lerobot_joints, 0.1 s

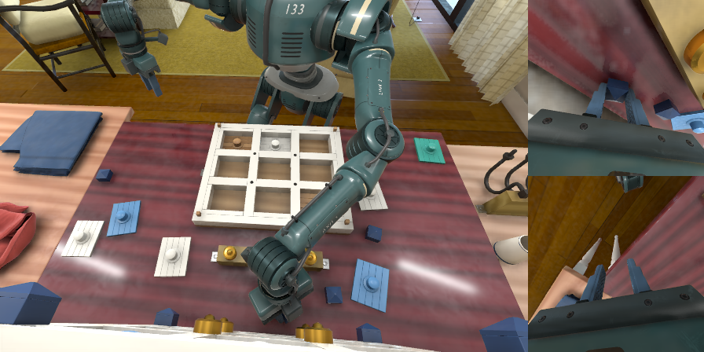R joints 99 73 -92 124 -85 94 -121, 360 -300 117, 0 -1 -100, 13 99 -1, 37. L joints 77 30 -72 45 57 -86 78, 645 377 20, 13 27 -95, -90 43 0, 32. Torso joints 332. Base. Camera 691 362 599, -44 -32 -84, -56 83 -2
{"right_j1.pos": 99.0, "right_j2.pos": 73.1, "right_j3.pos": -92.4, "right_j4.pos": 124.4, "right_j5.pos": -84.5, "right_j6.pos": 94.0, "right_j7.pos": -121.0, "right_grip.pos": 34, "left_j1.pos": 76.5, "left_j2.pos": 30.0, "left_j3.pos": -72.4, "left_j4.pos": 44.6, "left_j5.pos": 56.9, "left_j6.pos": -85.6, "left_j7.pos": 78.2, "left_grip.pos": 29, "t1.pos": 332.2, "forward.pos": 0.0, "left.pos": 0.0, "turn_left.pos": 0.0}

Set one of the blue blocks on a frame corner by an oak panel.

{"right_j1.pos": 99.0, "right_j2.pos": 73.1, "right_j3.pos": -92.4, "right_j4.pos": 124.4, "right_j5.pos": -84.5, "right_j6.pos": 94.0, "right_j7.pos": -121.0, "right_grip.pos": 34, "left_j1.pos": 77.1, "left_j2.pos": 30.2, "left_j3.pos": -72.2, "left_j4.pos": 45.0, "left_j5.pos": 57.0, "left_j6.pos": -86.4, "left_j7.pos": 78.2, "left_grip.pos": 0, "t1.pos": 332.2, "forward.pos": 0.0, "left.pos": 0.0, "turn_left.pos": 0.0}
